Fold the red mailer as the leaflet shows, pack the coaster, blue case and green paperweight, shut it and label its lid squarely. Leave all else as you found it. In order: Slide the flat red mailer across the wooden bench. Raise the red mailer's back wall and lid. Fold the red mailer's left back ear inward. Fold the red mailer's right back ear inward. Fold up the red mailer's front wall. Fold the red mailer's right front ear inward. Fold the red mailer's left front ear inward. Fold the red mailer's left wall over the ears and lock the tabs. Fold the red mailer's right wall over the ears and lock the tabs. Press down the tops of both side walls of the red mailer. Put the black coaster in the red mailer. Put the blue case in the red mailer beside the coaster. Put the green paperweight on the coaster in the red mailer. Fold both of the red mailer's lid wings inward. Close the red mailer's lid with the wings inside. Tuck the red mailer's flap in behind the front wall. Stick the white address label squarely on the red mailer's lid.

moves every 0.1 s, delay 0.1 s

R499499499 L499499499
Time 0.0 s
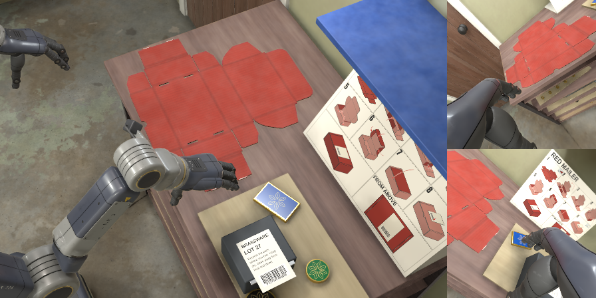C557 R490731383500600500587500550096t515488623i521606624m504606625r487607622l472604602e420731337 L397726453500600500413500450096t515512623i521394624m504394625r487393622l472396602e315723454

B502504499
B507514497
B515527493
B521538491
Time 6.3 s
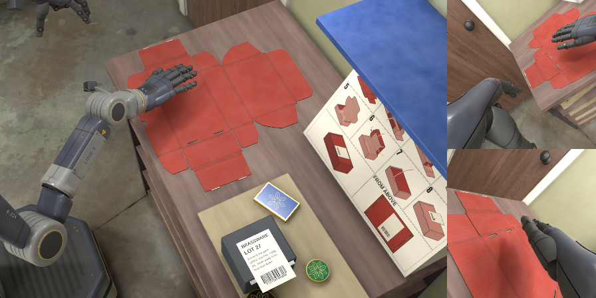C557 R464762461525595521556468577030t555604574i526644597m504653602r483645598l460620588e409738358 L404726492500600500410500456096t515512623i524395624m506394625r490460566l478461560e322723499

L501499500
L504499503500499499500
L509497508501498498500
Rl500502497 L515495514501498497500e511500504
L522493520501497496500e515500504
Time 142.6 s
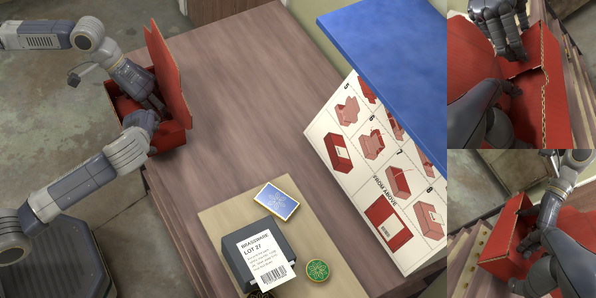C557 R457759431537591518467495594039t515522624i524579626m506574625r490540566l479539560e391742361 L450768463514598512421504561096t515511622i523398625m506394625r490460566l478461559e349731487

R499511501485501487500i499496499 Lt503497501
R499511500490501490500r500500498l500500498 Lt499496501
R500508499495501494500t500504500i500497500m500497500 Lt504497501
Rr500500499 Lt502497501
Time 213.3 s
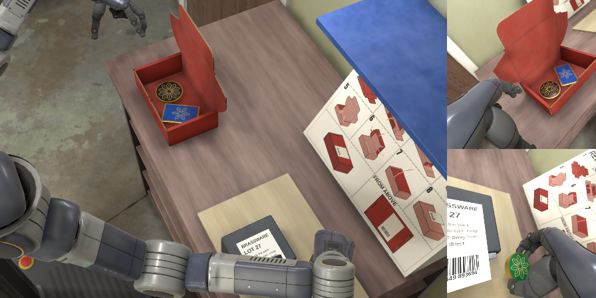C557 R550755352504600499523500597043t515518624i524576625m506575626r490541557l478542551e474723337 L436735495503597475401500489096t515512623i523394624m506394625r490460566l478461559e359731468

R492462507t499519496r500501499
R481456518
R466470533
R456485543
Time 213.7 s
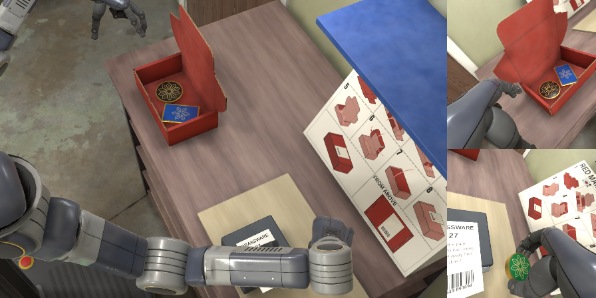C557 R545741358504600499524500597043t514518624i524576625m506575626r490542556l478542551e471725341 L436735495503597475401500489096t515512623i523394624m506394625r490460566l478461559e359731468

R454492545
R454496545
R454499545501500500500
R454500545
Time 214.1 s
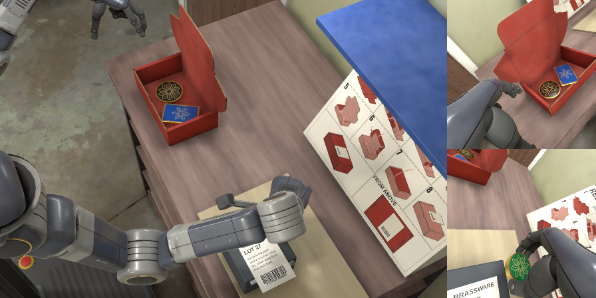C557 R524739379504600499524500597043t514518624i524576625m506575626r490542556l478542551e457733347 L436735495503597475401500489096t515512623i523394624m506394625r490460566l478461559e359731468

R455501545
R456501546
R456501547
R457501547
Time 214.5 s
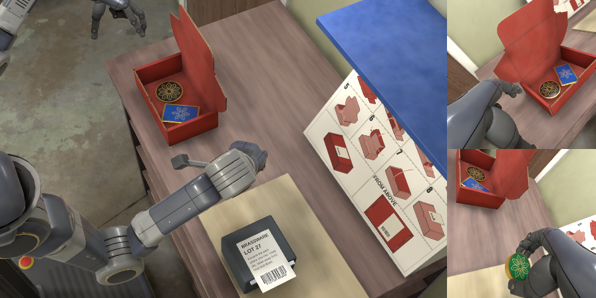C557 R505739399504600499524500597043t514518624i524576625m506575626r490542556l478542551e446738350 L435735495503597475401500489096t515512623i523394624m506394625r490460566l478461559e359730468

R459501548
R460501549501500500500
R462501551
R464502552e496497517
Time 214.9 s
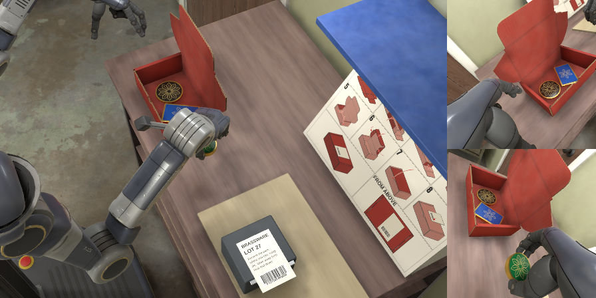C557 R486740421504600499524500597043t514518624i524576625m506575626r490542556l478542551e442738353 L435735495503597475401500489096t515512623i523394624m506394625r490460566l478461559e359730468

R466502553
R468502555
R472502556
R474504557
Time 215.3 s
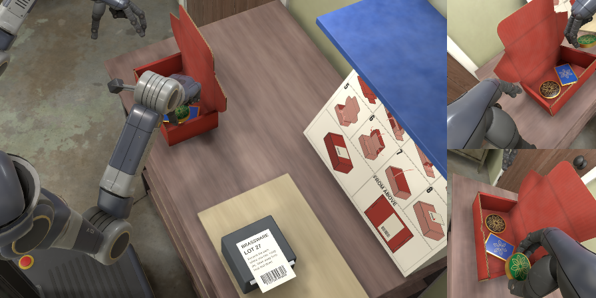C557 R472742446504600499524500597043t514518624i524576625m506575626r490542556l478542551e442735364 L435735495503597475401500489096t515512623i523394624m506394625r490460566l478461559e359730468

R476507558
R483517551
R494533539
R502538524502500500500
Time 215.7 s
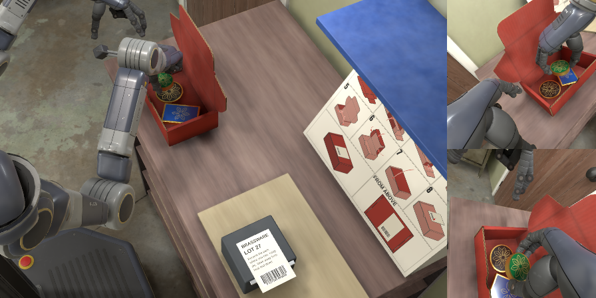C557 R463749470504600499523500597043t514518624i524576625m506575626r490542556l478542551e443729376 L435735495503597475401500489096t515512623i523394624m506394625r490460566l478461559e359730468

R504531509
R504522500
R503517498
R502512499
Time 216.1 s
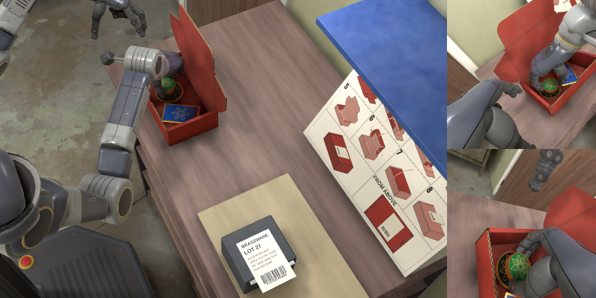C557 R464762475504600500523499597043t514518624i524576625m506575626r490542556l478542551e442729375 L436735495503597475401500489096t515512623i523394624m506394625r490460566l478461559e359730468

R501509499
R501505499
hold
hold
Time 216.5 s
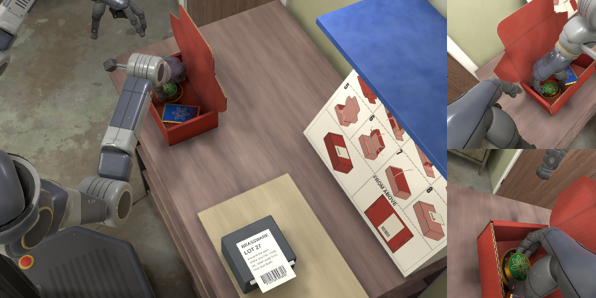C557 R464765475504600501523498597043t514518624i524576625m506575626r490542556l478542551e442730374 L435735495503597475401500489096t515512623i523394624m506394625r490460566l478461559e359730468

Rm501486495r500501500
R500500498t500509499i499498500m500493498 L501500502497495498500
Rt500501500i499500500m499500500r500499500 L503501507492485494500
R499492498t500499500i500501500m499501500r500499500 L504501510489478490500
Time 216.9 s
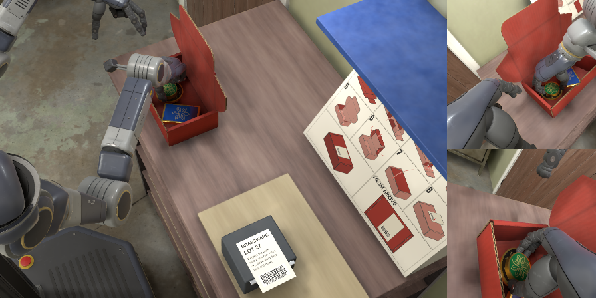C557 R464765475504600501523498597044t514517624i524576625m506576626r490542556l478542551e442730374 L436736497510595470402504478096t515512623i523394624m506394625r490460566l478461559e360732465

R498478498t500497500i500503500m500502500 L506501511488476489500
R493464497504505502500t500499500i500501500 L508501511488476490500
R485459493510515506500t500495500i500506500m500506500r500499502l500499502 L511500510488476490500
R486462485514523508500t500487500i500514500m500514499r500499504l500499503 L515499507488476490500
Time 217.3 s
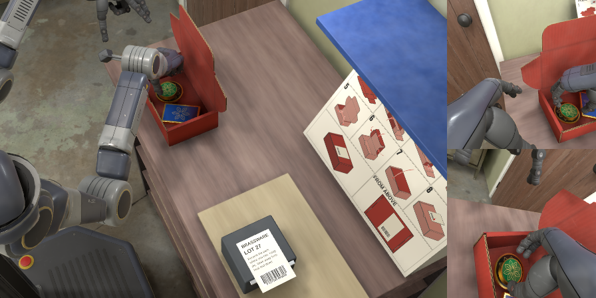C557 R461752474501600508534493594050t514514624i524579625m506579626r490541557l478542551e440731373 L441736502538584462418511443096t515512623i523394624m506394625r490460566l478461559e363738454

R496470473515525509500t501480500i500521500m500520499l501498506 L520499503488476490500
R507480464516524509500t501479499i500521499m501522499r500499506l500499504 L525499498488476490500
R513487461516524509500t501485498l500500503 L528499494488476490500
R515492460516525509500i500505499r500500504l500500502 L529499492488476490500
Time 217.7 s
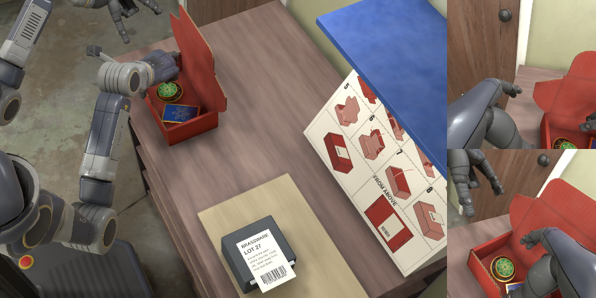C557 R462742461495594533568479571096t515490624i524605625m506604625r490540563l478540557e433739359 L453735502563569465446507416096t515512623i523394624m506394625r490460566l478461559e370741441

R516495461515525509500m500502500 L529498491488476490500
R517496463515524509500t500499500r500500502l500500501 L522498493491482492500
R519496464516524508500l500500501 L510498496496492496500
R520495465516525509500
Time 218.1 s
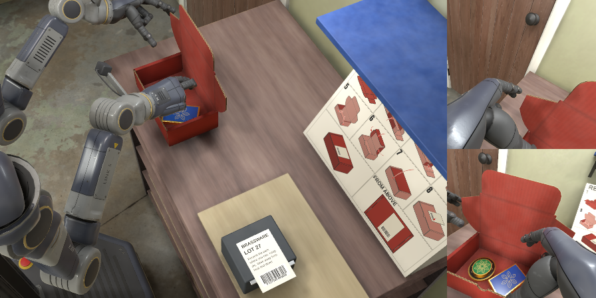C557 R471739445499583556591477535096t515487623i524606624m506606625r490540566l478540558e425742342 L463734500578558475470500405096t515512623i523394624m506394625r490460566l478461559e373742432

R522495466515525509500l501499501
R526494469515525509500
R530493473516524509500
R533493490516524509500
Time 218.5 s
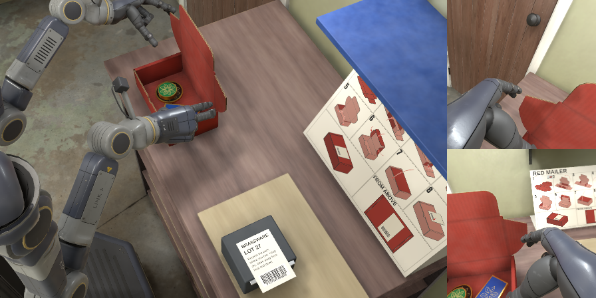C557 R483736433513568572599487494096t515488623i524606624m506606625r490540566l479539559e422742333 L463734500578558475470500405096t515512623i523394624m506394625r490460566l478461559e373742432

R534494518516525509500
R526496528512519507500
R511497517506509503500
R501499503
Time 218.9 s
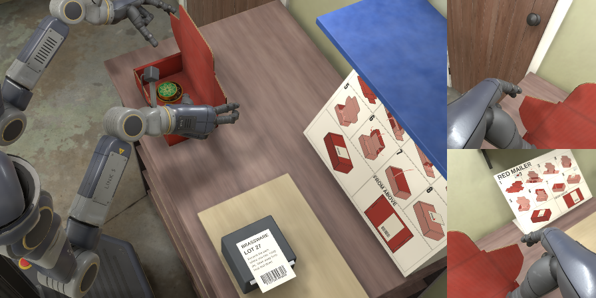C557 R494734440527557577594500467096t515488623i524606624m506606625r490540566l479539559e427742345 L463734500578558475470500405096t515512623i523394624m506394625r490460566l478461559e373742432

R498499498
hold
hold
hold
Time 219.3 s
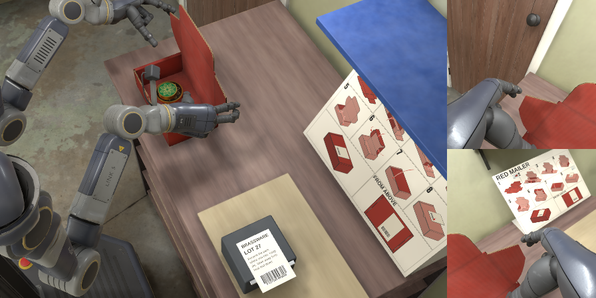C557 R494734440527557578594500467096t515488623i524606624m506606625r490540566l479539559e427742345 L463734500578558475470500405096t515512623i523394624m506394625r490460566l478461559e373742432

R500501500 L501501500
hold
hold
hold
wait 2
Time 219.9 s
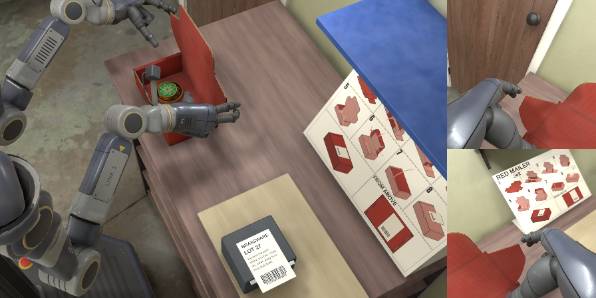C557 R494734440527557577594500467096t515488623i524606624m506606625r490540566l479539559e427742345 L463735500578558475470500405096t515512623i523394624m506394625r490460566l478461559e372742433

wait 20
R497499505 L503499492
R493499510 L506499485
R487500506 L501500484
R482500500 L493500486
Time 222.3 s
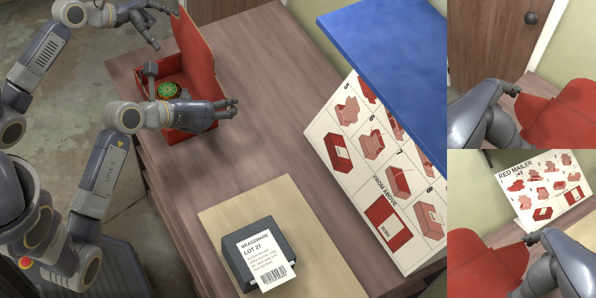C557 R491735443527557577594500467096t515488623i524606624m506606625r490540566l479539559e427742347 L464735496578558475470500405096t515512623i523394624m506394625r490460566l478461559e373742428

R479500498500499500500 L489499485
R478500500500498500500 L489500482500502500500
R479499503500496500500i501496502 L491500480500505500500
R479499507500494500500i501493503 L494499479500506500500i502506502e508496480
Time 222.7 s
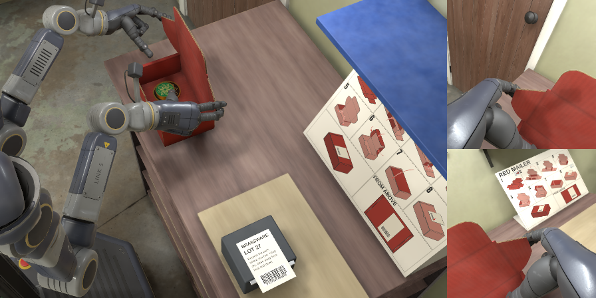C557 R483735442526557578595500468096t515488623i523612622m506606625r490540566l479539559e426742344 L459735490578557474468500405096t515512623i522389622m506394625r490460566l478461559e376741417

R479499509500493500500i502491503 L496500479500507500500
R482500508500492500500i501492503 L497501481500508500500i502506502
R487503505500490500500i501494502 L497502486500510500500
R491505503500489500500t500504501i501498501m500495500 L497504492500511500500t500491502i501508503m500505501
